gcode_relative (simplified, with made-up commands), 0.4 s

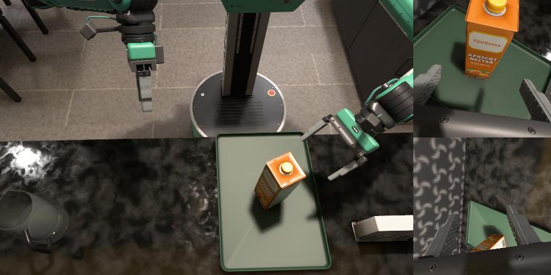R 587 -324 355, 61 -1 -79, -76 -29 -58, 65. L 661 87 201, 31 -67 -67, -91 -42 1, 108. Camera 943 -196 867, -46 0 -89, 2 100 -1

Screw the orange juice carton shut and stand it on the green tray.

M2
